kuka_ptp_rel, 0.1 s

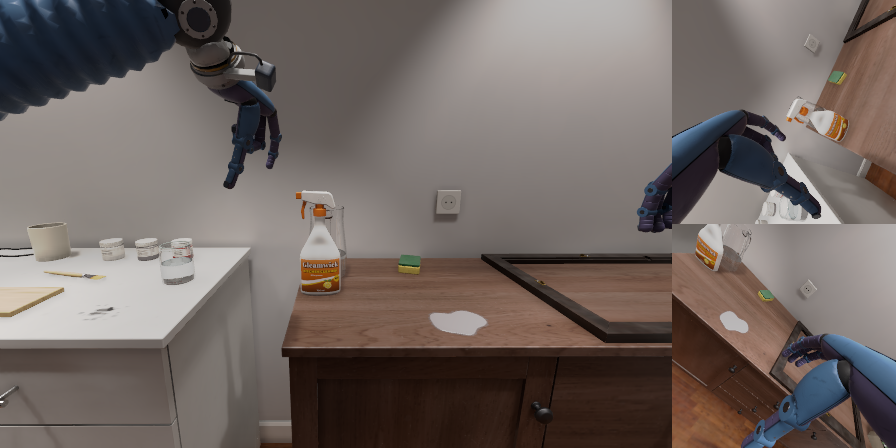R joints 143 76 -77 116 93 -98 41, 582 -448 258, 0 0 -100, 100 0 0, 116, tips 15 -27 139, 23 111 142, 6 111 142, -11 111 137. L joints 139 41 -77 105 75 -88 39, 749 137 328, 31 16 -94, -90 36 -24, 65, tips 15 15 142, 15 -96 142, 6 -34 81, -9 -32 71. Torso joints 98. Camera 249 -2 343, 98 0 -21, 0 -100 0

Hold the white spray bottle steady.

R: PTP_REL {A1 -0.08, A2 0.04, A3 -0.05, A4 0.05, A5 -0.03, A6 0.07, A7 0.01}
L: PTP_REL {A1 0.04, A2 -0.21, A3 0.03, A4 -0.29, A5 -1.04, A6 1.94, A7 -3.19}
L: GRIP(63.7)
